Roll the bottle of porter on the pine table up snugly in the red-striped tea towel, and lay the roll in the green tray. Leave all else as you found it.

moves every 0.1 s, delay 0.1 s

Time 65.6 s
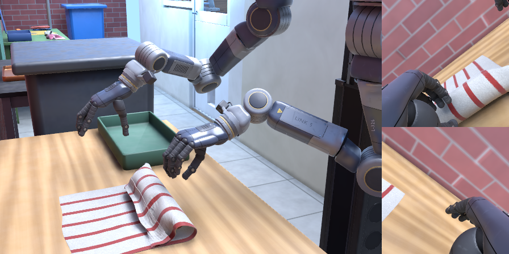C518 R445592518487599495408486465096t515488623i521606624m504606625r487607622l472603603e515570595 L496602475459590485584543532026t515474624i521433626m504432625r487432622l472430609e608595462

L501504508
hold
R501499500 L501500499500500500500
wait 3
R501499499 L501500498
R502499498
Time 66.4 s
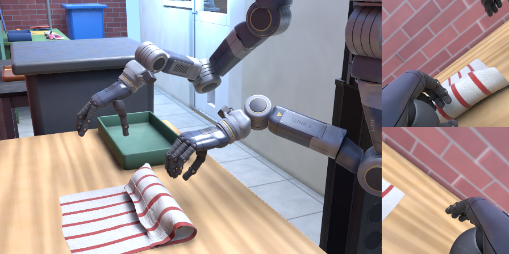C518 R445592518487599495407486465096t515488623i521606624m504606625r487607622l472603603e515570595 L497604480456588484583547531026t515474624i521433626m504432625r487432622l472430609e608595462

L502500498
hold
hold
L501499500
Lt501499500i500499500
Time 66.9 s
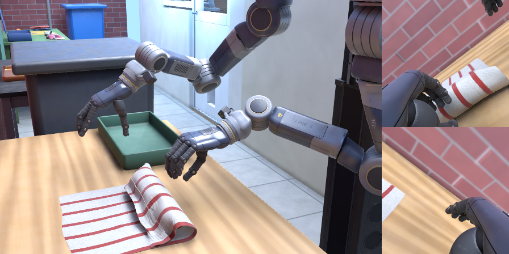C518 R446592518487599495407486465096t515488623i521606624m504606625r487607622l472603603e515570594 L497604479456588484583547532026t515474624i521433626m504432625r487432622l472430609e609595463

Lt517492500i501490501m500494502r500498500
Lt541474491i503458496m499469504r499485502l498494500
Lt549455475i504441485m499439494r498464500l495483499
Lt532444460i504444474m500429477r496440486l491465490
Lt501446458i503467477m501453478r497445478l491460482
